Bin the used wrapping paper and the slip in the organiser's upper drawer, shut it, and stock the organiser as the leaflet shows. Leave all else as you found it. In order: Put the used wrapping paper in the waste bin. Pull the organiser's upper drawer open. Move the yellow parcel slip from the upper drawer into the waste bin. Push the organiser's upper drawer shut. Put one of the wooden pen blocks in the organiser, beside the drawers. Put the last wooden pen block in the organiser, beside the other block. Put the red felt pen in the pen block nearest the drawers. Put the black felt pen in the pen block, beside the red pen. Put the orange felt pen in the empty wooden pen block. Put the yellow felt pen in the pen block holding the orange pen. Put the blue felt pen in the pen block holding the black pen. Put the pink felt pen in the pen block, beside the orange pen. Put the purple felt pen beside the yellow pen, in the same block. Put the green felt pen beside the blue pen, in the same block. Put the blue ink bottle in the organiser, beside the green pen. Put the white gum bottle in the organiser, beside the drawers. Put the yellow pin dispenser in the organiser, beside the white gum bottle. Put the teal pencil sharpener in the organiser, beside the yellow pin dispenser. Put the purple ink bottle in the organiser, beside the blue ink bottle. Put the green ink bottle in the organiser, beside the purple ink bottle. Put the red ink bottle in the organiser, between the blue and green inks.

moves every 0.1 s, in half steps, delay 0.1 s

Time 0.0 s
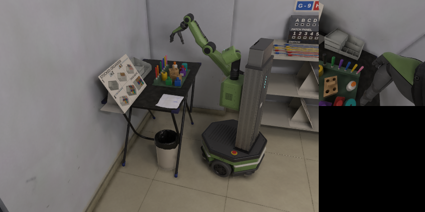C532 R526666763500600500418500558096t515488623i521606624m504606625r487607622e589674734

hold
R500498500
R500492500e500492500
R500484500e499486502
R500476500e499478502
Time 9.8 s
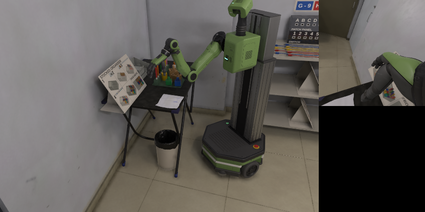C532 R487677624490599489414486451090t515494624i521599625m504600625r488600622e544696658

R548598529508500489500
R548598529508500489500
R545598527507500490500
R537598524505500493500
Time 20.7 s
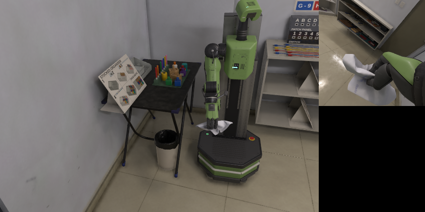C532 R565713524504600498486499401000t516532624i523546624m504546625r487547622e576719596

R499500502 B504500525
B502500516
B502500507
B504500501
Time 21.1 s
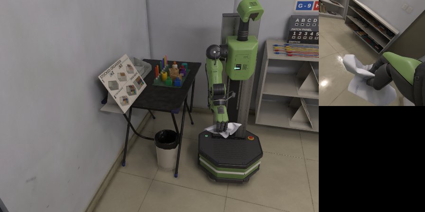C532 R574713518504600498494499400000t516532624i523546624m504546625r487547622e579720590

B510500497
B517500496
B525500495
B532500494
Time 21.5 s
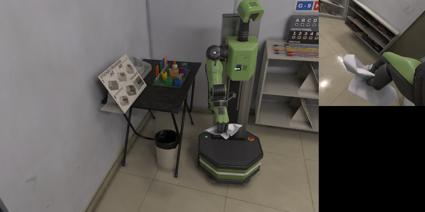C532 R574713515504600498494498400000t516532624i523546624m504546625r487547622e579720587

B538500492
B544500491
B550500490
B556500489
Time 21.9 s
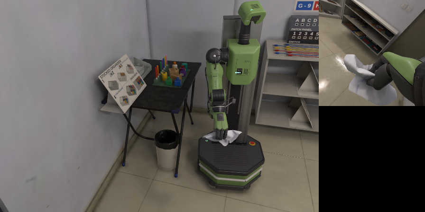C532 R569713501504600498492498400000t516532624i523546624m504546625r487547622e575720572

B560499488
B564499488
B567499489
B570499489
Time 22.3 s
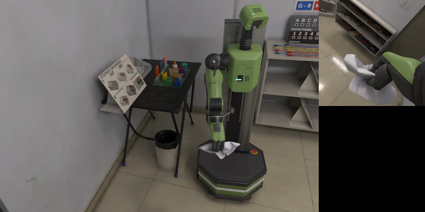C532 R560713478504600498489498401000t516532624i523546624m504546625r487547622e569720549

B573499488
B575499488
B575499488
B575499487
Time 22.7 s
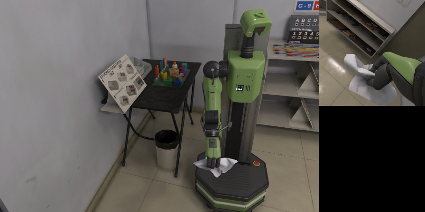C532 R550713450504600498485498401000t516532624i523546624m504546625r487547622e561720521

B575499488
B574499488
B572499488
B569499488
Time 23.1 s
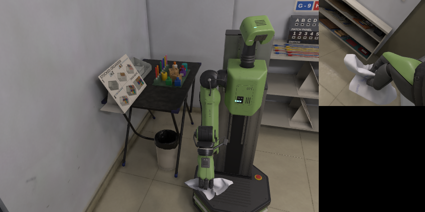C532 R538713422504600498482499402000t516532624i523546624m504546625r487547622e552720493

B565499489
B562500490
B557500491
B552500490
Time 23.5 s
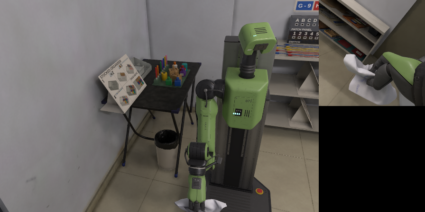C532 R526713397504600498479499402000t516532624i523546624m504546625r487547622e542720467

B547500490
B541500492
B535500494
B528500495
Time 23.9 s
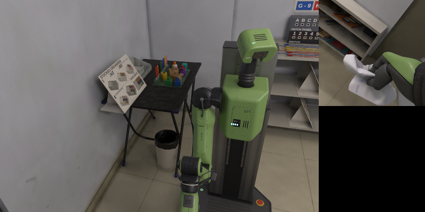C532 R517713379504600498476499403000t516532624i523546624m504546625r487547622e535720449

B521500496
B514500497
B507500499
B502500498
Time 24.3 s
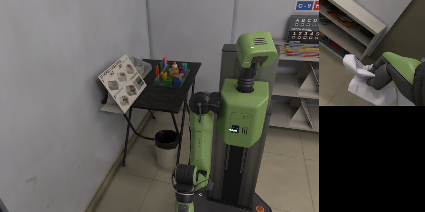C532 R512713371504600498475499403000t516532624i523546624m504546625r487547622e531720441

B500500493
B500500485
B500500477
R497500500 B500500469
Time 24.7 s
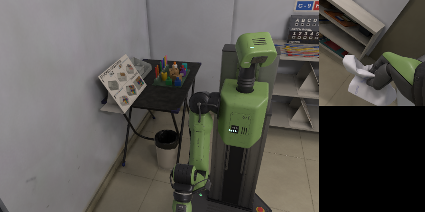C532 R510713372503600498473499404000t516532624i523546624m504546626r487547622e530720442

B500500461
R499500502500502500500 B500500455
B500500448
B500500442
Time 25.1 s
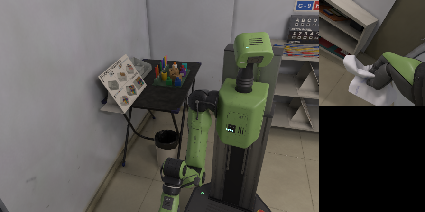C532 R498713381503600497462499407000t516532624i523546624m504546625r487547622e525720448

B500500436
B500500432
R499500502 B500500427
B500500423
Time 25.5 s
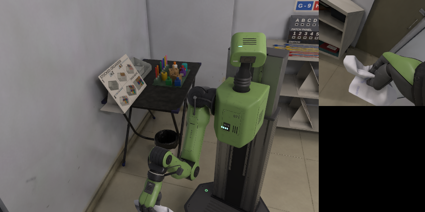C532 R480713399503600497446499416000t516532624i523546624m504546626r487547622e520720459

B500500420
B500500418
B500500415
B500500413
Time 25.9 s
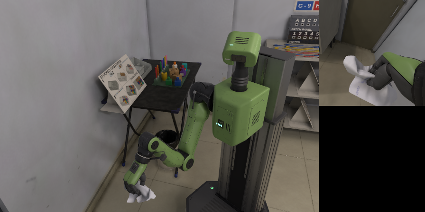C532 R463713425502600496428499431000t516532624i523546624m504546626r487547622e515720475

Rm501494496 B500500412
B500500413
B500500413
B500500415
